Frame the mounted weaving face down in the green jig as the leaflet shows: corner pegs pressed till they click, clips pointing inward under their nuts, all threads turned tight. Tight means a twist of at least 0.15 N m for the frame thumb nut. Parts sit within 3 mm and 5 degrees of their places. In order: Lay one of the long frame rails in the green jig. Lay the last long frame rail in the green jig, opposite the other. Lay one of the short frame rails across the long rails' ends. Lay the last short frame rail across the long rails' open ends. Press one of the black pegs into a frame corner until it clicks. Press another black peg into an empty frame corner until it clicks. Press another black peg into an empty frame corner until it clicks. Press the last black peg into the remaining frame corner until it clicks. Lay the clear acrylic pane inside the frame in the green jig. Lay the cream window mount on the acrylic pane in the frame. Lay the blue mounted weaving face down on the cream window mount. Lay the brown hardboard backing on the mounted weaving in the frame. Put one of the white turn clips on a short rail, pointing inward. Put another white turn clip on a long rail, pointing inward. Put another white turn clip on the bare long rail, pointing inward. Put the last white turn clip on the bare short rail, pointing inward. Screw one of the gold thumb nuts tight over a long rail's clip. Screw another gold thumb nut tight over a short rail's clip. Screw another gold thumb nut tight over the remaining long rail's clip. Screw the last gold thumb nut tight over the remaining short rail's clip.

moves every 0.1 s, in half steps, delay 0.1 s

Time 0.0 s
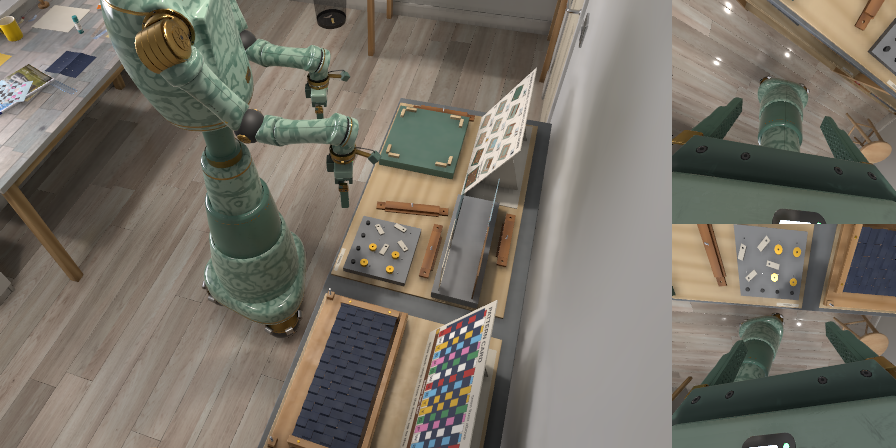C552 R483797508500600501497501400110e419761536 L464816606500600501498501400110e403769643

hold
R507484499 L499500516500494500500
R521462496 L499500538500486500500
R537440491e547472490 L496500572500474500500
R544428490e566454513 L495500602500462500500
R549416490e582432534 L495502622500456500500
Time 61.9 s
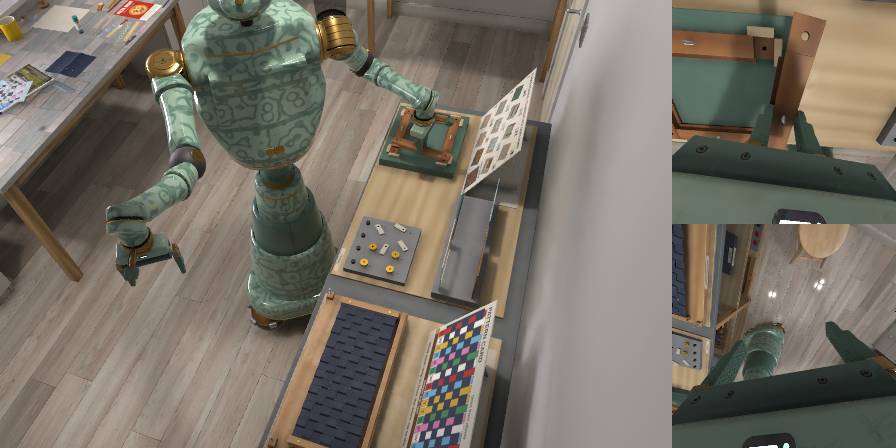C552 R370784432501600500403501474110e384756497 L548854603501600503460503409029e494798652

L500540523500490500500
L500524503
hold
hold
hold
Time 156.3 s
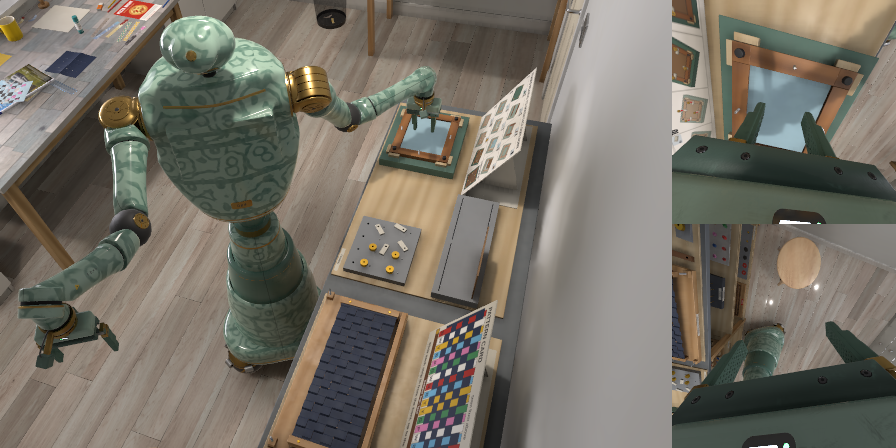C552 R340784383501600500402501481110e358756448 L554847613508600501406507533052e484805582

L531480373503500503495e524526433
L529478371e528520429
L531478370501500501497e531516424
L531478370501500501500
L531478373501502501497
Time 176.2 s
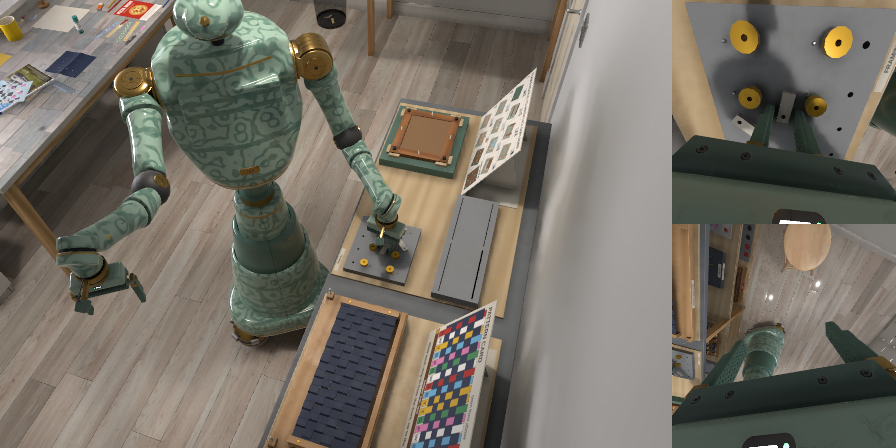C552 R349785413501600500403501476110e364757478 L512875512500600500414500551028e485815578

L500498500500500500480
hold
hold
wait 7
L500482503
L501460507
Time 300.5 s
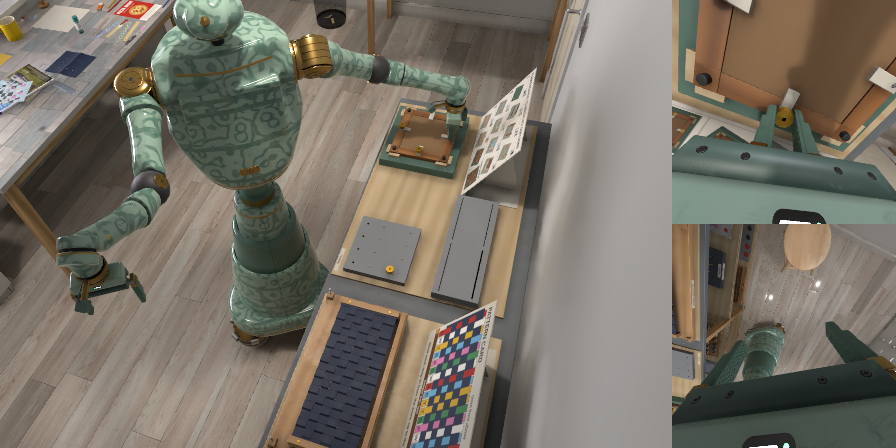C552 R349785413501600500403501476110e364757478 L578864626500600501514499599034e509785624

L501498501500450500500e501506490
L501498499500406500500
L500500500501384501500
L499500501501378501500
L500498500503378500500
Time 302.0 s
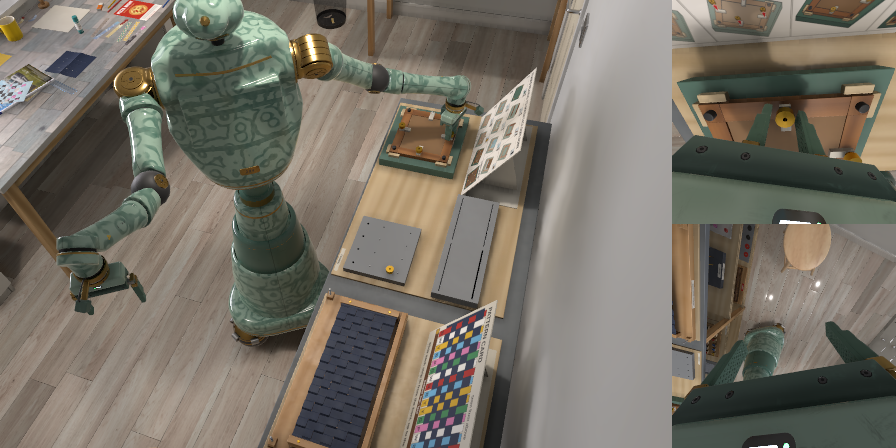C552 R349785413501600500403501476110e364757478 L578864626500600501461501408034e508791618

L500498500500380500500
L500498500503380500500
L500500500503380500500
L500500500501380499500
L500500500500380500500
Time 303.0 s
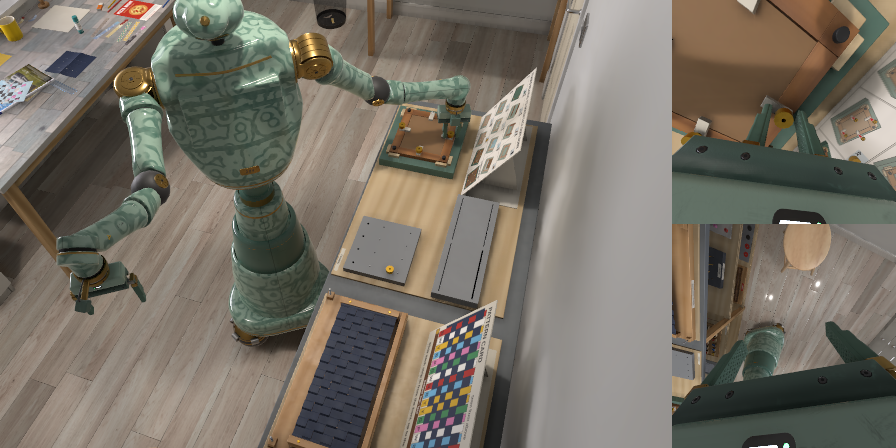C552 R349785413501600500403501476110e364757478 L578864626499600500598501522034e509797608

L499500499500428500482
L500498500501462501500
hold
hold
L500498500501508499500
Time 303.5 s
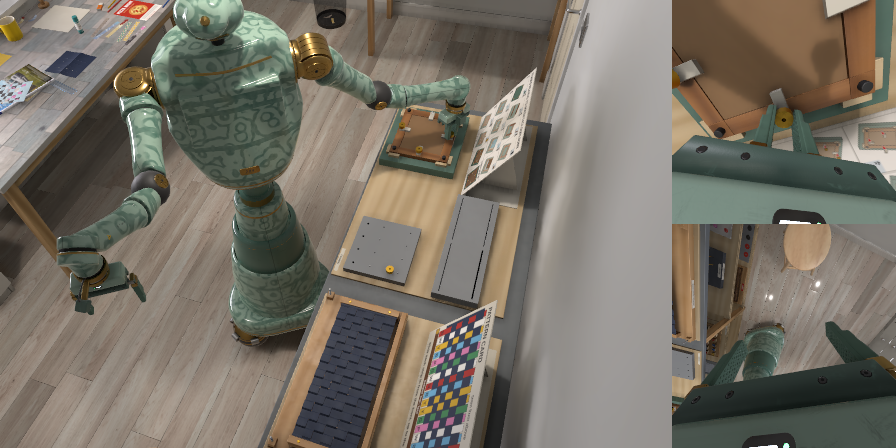C552 R349785413501600500403501476110e364757478 L578864626499600500579501561023e509797606

L500498500499550499500
L500498500499594499490
L499498501497616500500
L499498501499622501500
L499500501499620501500
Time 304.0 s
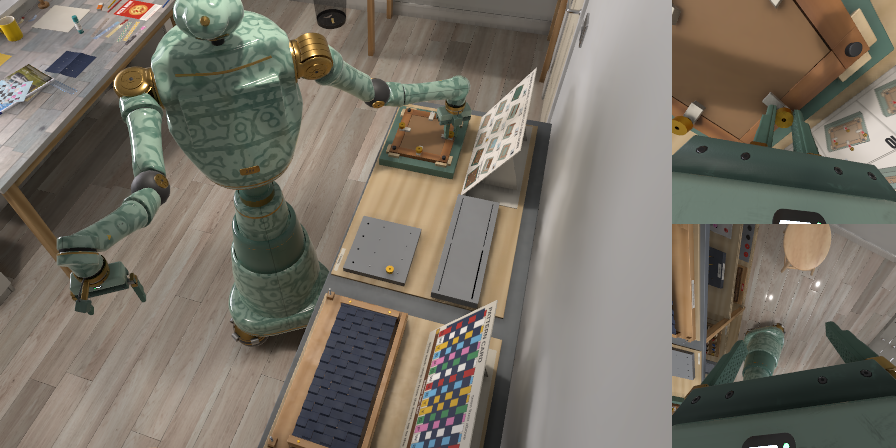C552 R349785413501600500403501476110e364757478 L578864626500600501600500499023e508796610

L499498501497620500500
L499498501497622500500
L499500501499620501500
L499500501499622501500
L499500501499622501500
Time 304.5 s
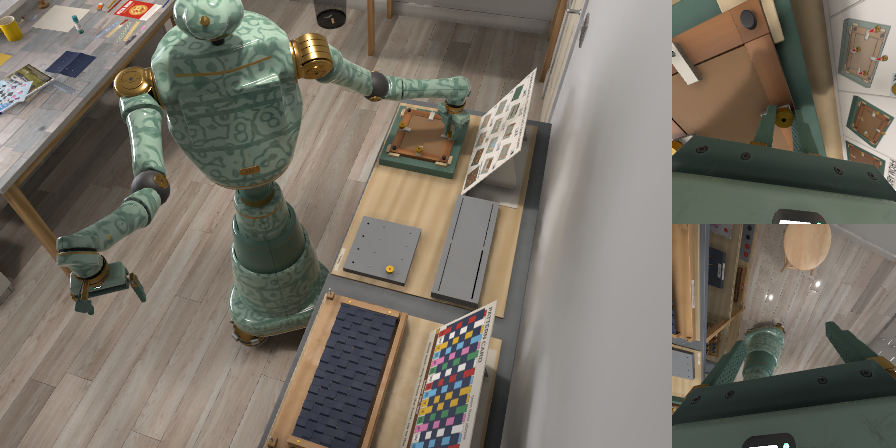C552 R349785413501600500403501476110e364757478 L578864626500600501544501410023e508793616

L499500501499618501500
L499500501499622501500
L499498501499620501500
L500498503499618501500
L499498501499622501500
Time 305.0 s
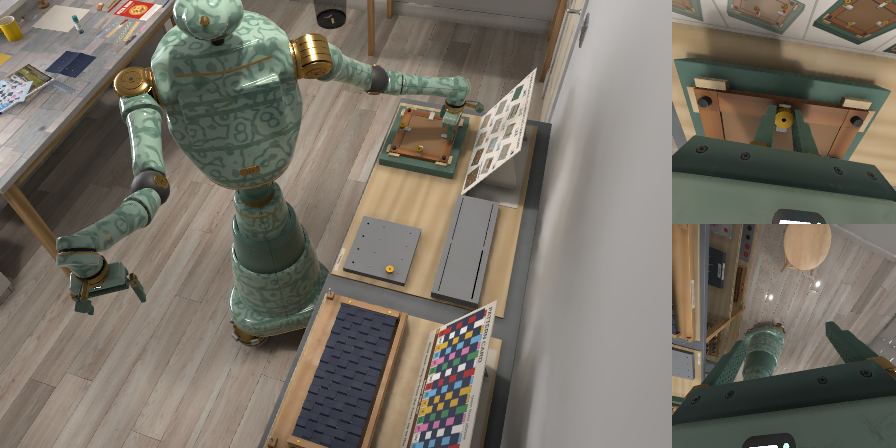C552 R349785413501600500403501476110e364757478 L578864626500600501440501420023e508791619

L499500501499622501500
L500500503499620501500
L500500503499620501500
L500500503499620501500
L500500503499622501500
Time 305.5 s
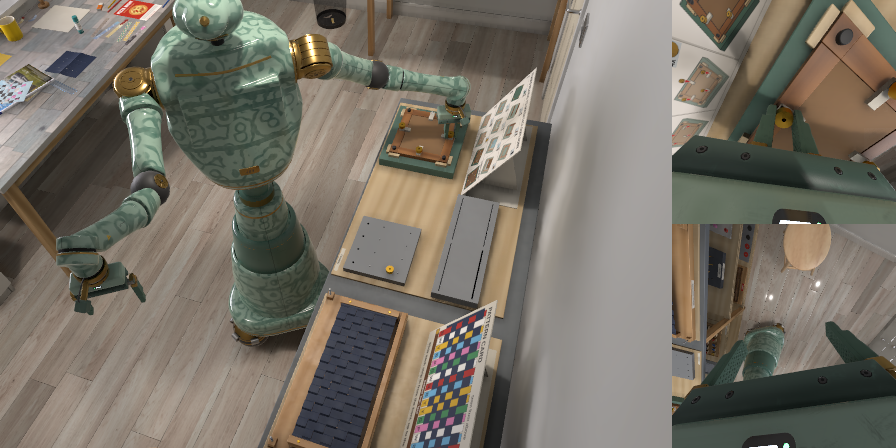C552 R349785413501600500403501476110e364757478 L578864626500600501402500517023e508788622

L500500503499620501500
L500500503499622501500
L500500503499620501500
L500500503500616500500
L500500503500596500500
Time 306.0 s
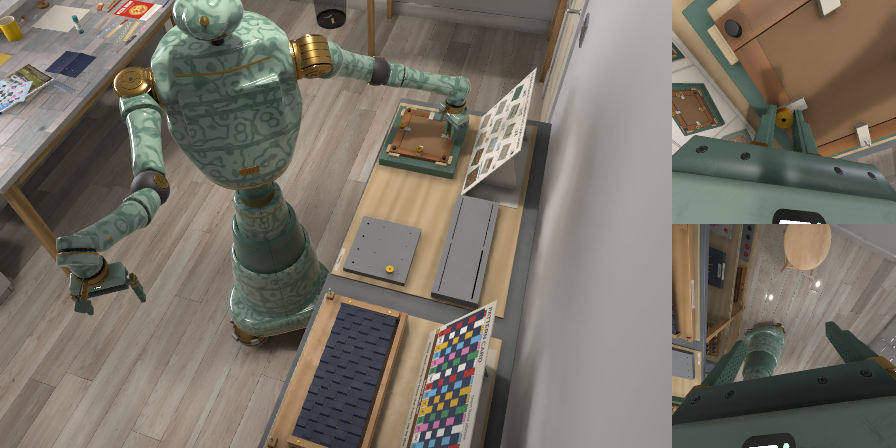C552 R349785413501600500403501476110e364757478 L578864626500600500471500596023e509786623

L500500503500570500500
L500500503500538500500
hold
hold
hold
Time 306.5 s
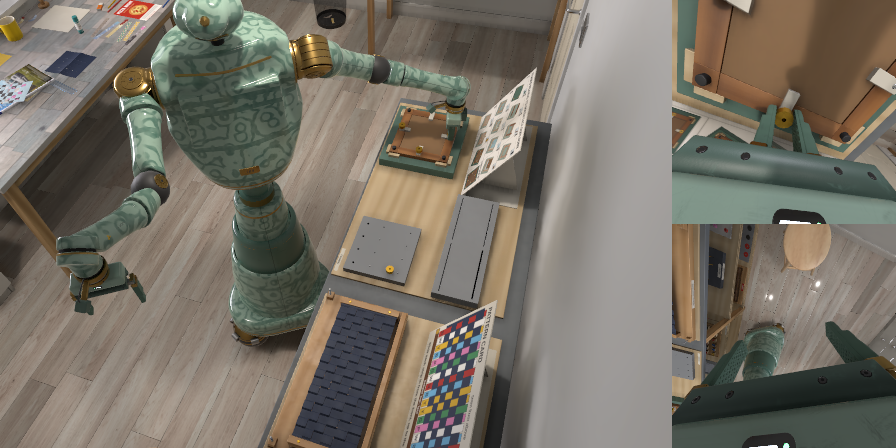C552 R349785413501600500403501476110e364757478 L578864626500600501514499599023e509785624

L500498503500498500511
L500498503500492500500
L500498503500452500500
L500498500500410500500e499510490
L499500499500388500500
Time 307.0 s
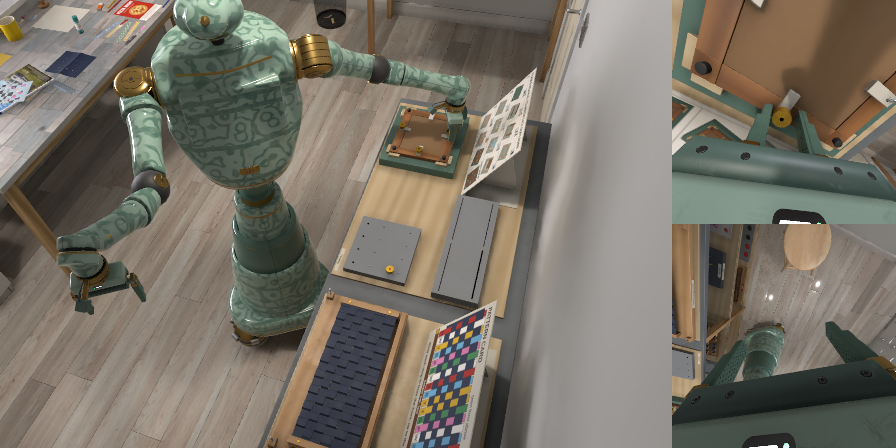C552 R349785413501600500403501476110e364757478 L578864626500600500481500598034e509786623

L499500499501384501500
L500500500501386501500
L501498501503386500500
L499500501503386500500
L500500500501386499500
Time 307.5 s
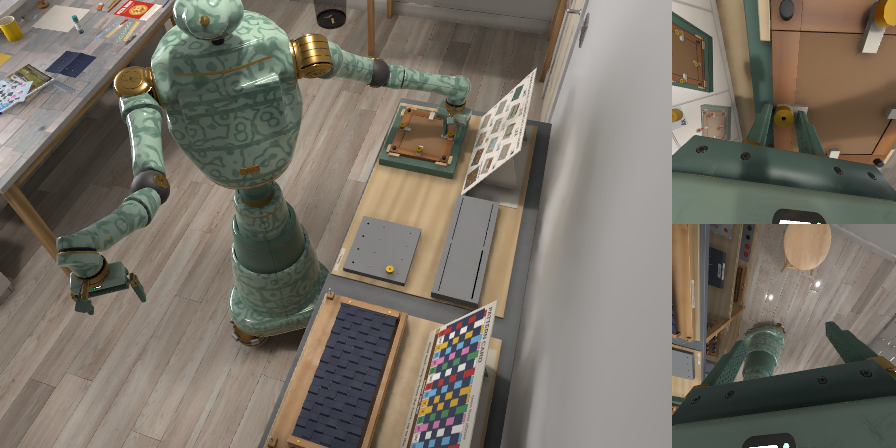C552 R349785413501600500403501476110e364757478 L578864626500600501405499532034e509788622

L500498500500386500500
L500498500500384500500
L500500500503386500500
L500500500503386500500
L500498500500386500500
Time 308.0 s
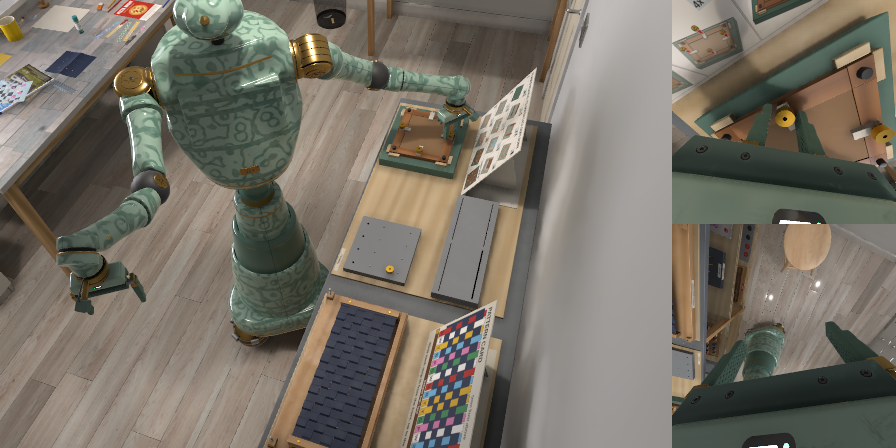C552 R349785413501600500403501476110e364757478 L578864626500600501425500434034e508789620

L499498501500390500500e497514486
L497500500501410501500
L499500499501434501482
L500500500500464500500
hold
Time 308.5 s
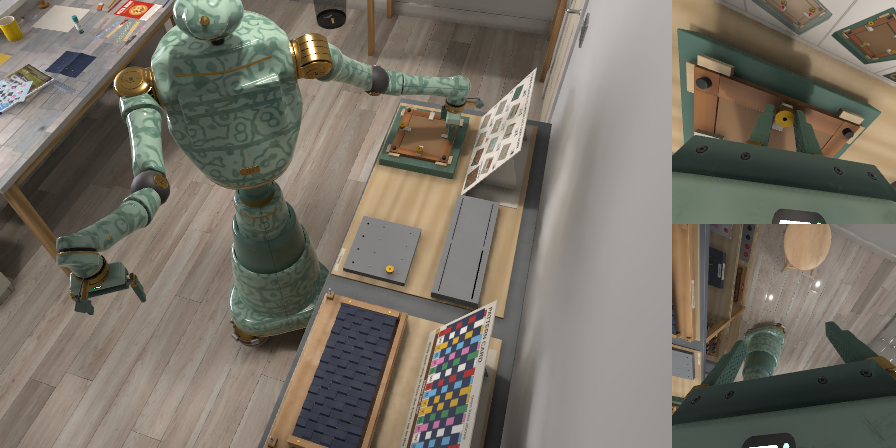C552 R349785413501600500403501476110e364757478 L578864626499600500486500401023e508792617

hold
L500500503500508500500
L500500503500548500500
L500500503500590500490
L500500503500612500500
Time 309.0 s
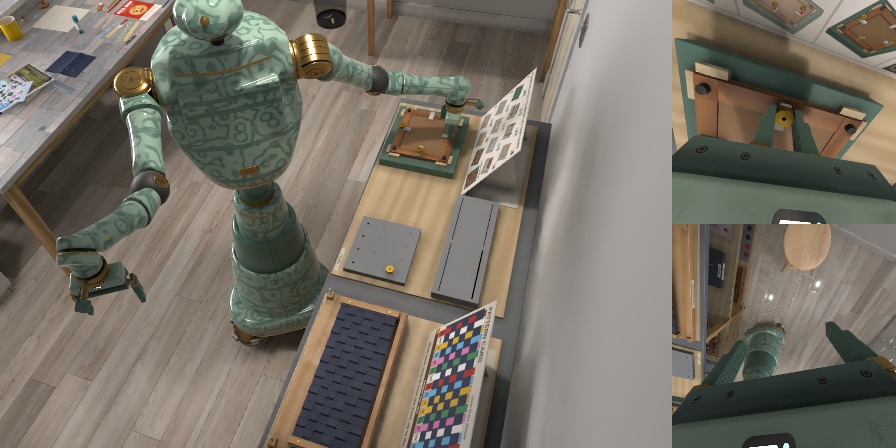C552 R349785413501600500403501476110e364757478 L578864626500600500457500410023e508791618

L500500503499616499500
L500500503497618500500
L500500503499616501500
L500500503499616501500
L499500501499618501500
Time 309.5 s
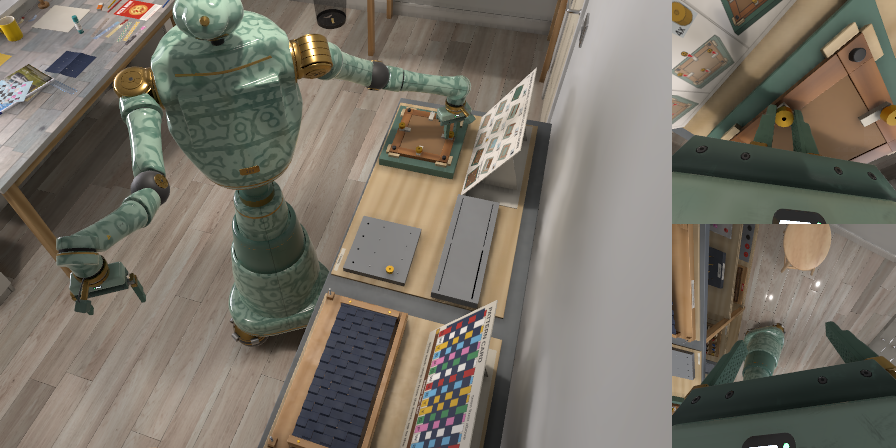C552 R349785413501600500403501476110e364757478 L578864626500600500400500492023e509788621

L499500501499618501500
L499500501499612501500
L499500501499592501500
L497500503500568500500
L497500503500556500500
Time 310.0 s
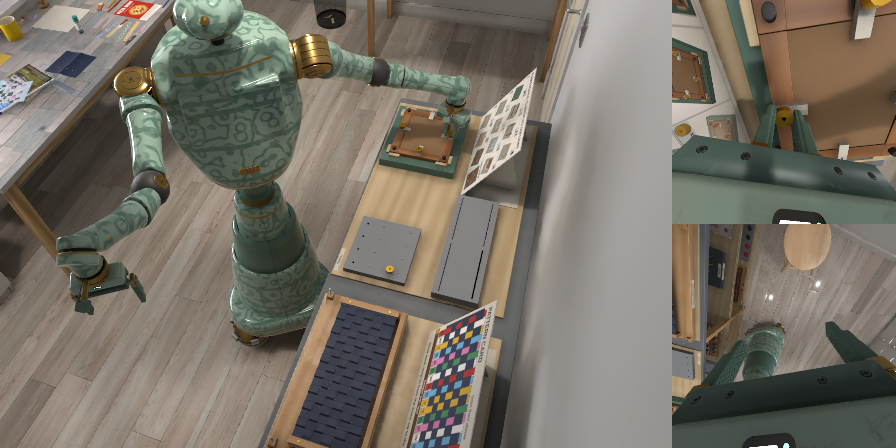C552 R349785413501600500403501476110e364757478 L578864626500600501430499572023e509787623

L497500503499556501500
L499500501499556501500
L499500501499552501500
L497500503500534500500
hold
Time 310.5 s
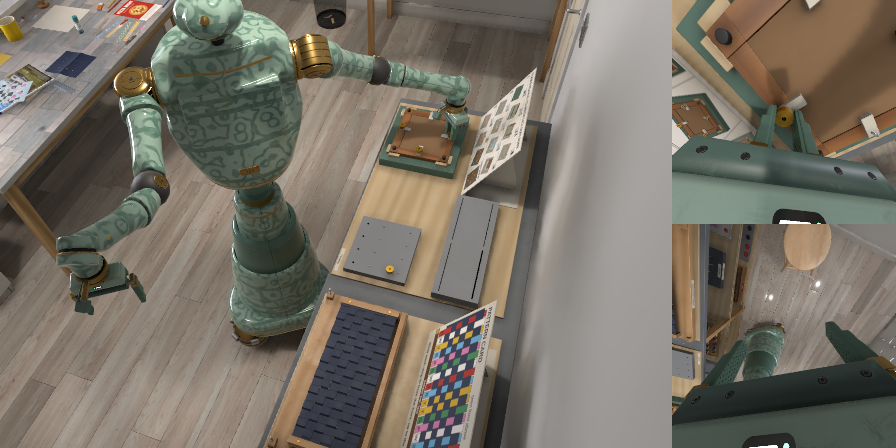C552 R349785413501600500403501476110e364757478 L578864626500600500467500594023e509786623

hold
L497500503501502501513
hold
hold
hold
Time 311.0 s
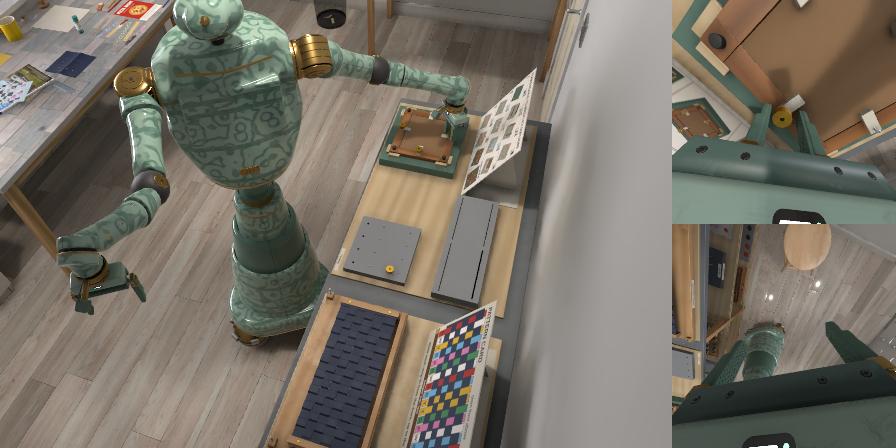C552 R349785413501600500403501476110e364757478 L578864626500600501468499595036e509786623

L500496500
L500482500
L499466496499496499500
L487456470500480500500e476502521
L472456441500462500500
L459470411500446500500
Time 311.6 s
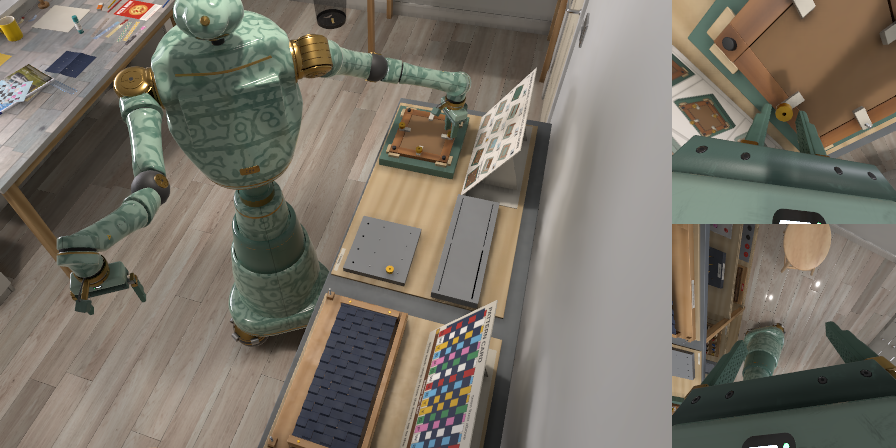C552 R349785413501600500403501476110e364757478 L576857622500600501460499592036e504786628

L452488393499434501500
L449500384499430501500
L447504383499430501500e483530480
L446502381499428501500e487532473
L446500381499428501500e494530466
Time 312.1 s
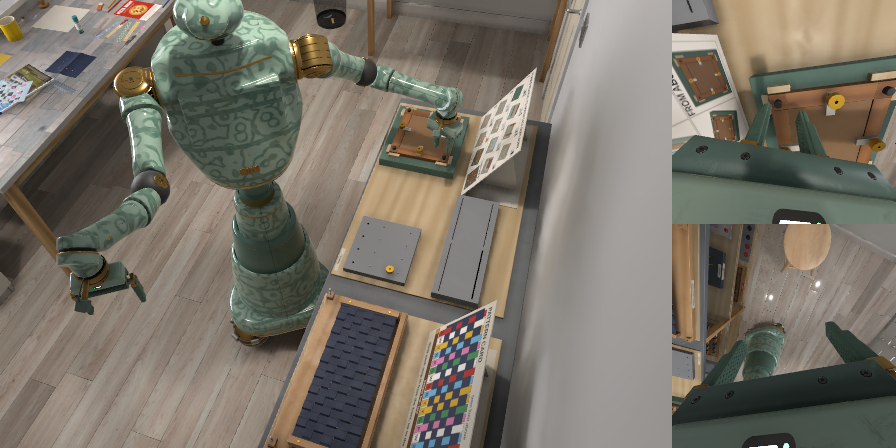C552 R349785413501600500403501476110e364757478 L563855594501600501416500554036e498793626

L446502381500428503500e500530463
L447502383500428503500e503530455
L447502383499428501500e503532449
L447500383500428500500e503532441
L447500386500430500500e501534434
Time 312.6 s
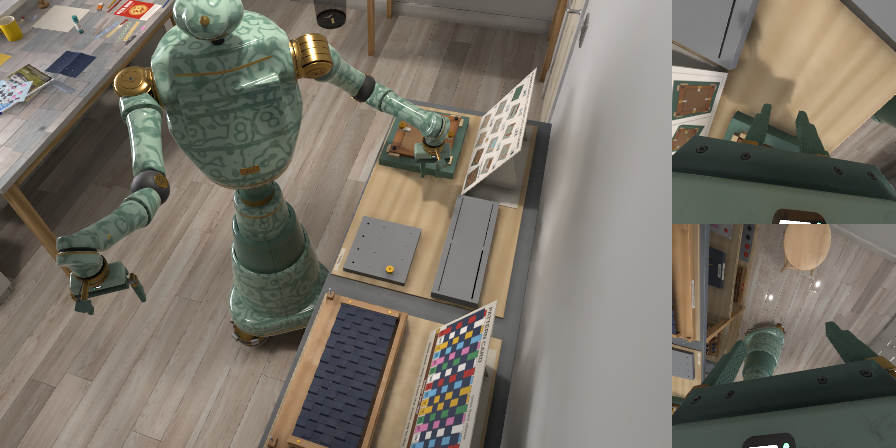C552 R349785413501600500403501476110e364757478 L549855564500600500400500491036e498801614

L447500383499430501500e498534425
L447500386499430501500e494534418
L447500386500430500500e487534411
L446500384500428500500e479532402
L447500386499430501503e471526398
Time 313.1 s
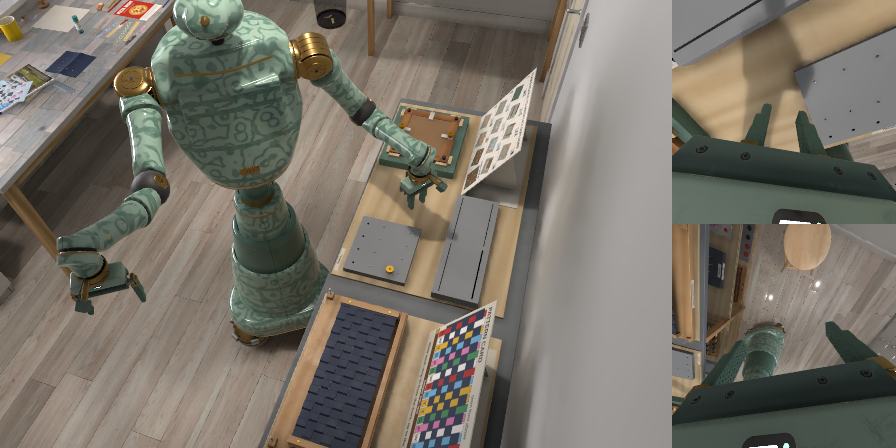C552 R349785413501600500403501476110e364757478 L536856534500600501426501433036e496810591

L446498384499428501500e463520393
L446498387500430500500e459514391
L446498384500430500500
L447502388500430500500
L452512398499436499500
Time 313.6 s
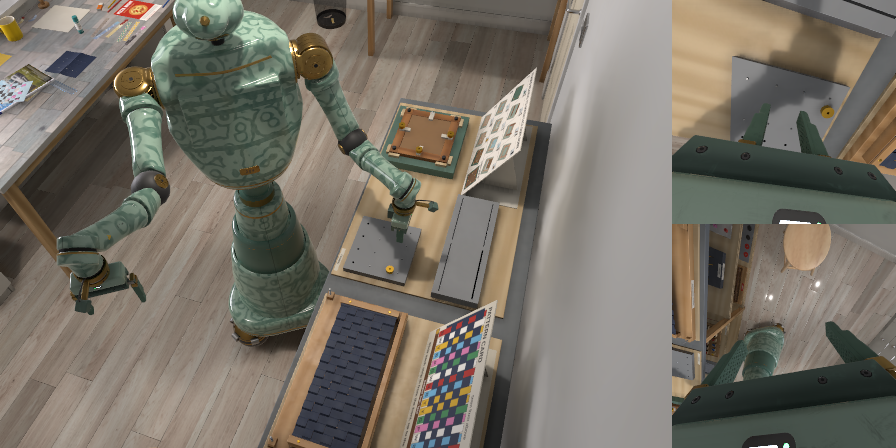C552 R349785413501600500403501476110e364757478 L522856503499600500481500402039e485812562

L457522412499444499500
L474532446499466499500
L490534479499486499500
L500524500
hold
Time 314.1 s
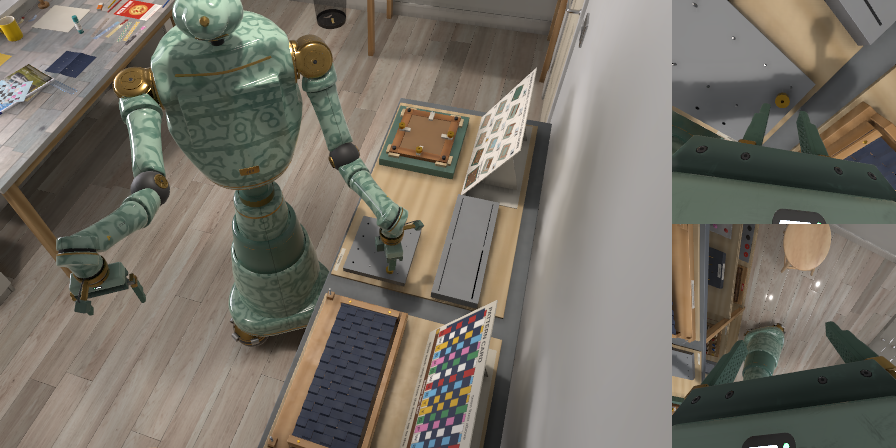C552 R349785413501600500403501476110e364757478 L514863488500600500515501401039e482810552

hold
hold
hold
hold
hold
L500500500
